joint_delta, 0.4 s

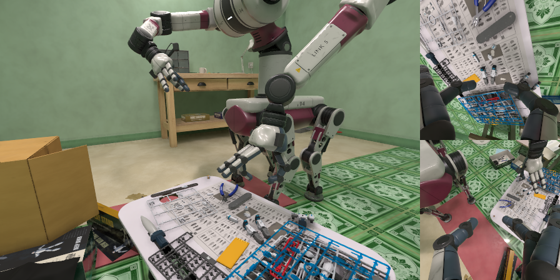R joints 121 3 64 69 -39 -60 -11, 559 115 618, -53 42 -74, 59 81 3, 44, tips 0 -32 145, 23 102 129, 0 30 147, -23 100 132. L joints 40 69 124 94 -145 -33 33, 479 479 374, 27 5 -96, -94 24 -25, 45, tips 0 32 129, 23 -103 129, 0 -30 131, -23 -103 129. Torso joints 14. Camera 787 868 608, -39 -89 -24, -91 41 -3

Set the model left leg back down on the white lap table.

R501500500502500501501501t500499499i500499500m500501500r500504496 L441553534613365457643501t500501501i500501500m500501500r500500500
